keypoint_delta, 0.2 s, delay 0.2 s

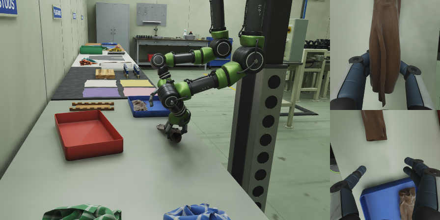R -4 410 1445, -18 91 -36, -96 -24 -12, 85, tips 0 -52 145, 12 51 147, -12 50 147. L 55 468 1181, -17 89 42, 97 8 21, 5, tips 0 12 146, 12 -12 148, -12 -8 146. Base. Camera 1316, 1 29 96, 100 -4 0

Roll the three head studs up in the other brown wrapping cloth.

R501501458510500508510506500t500500500i500500500m500500500 L500499500496500499505500501t500497499i500504499m500500499 B500500500
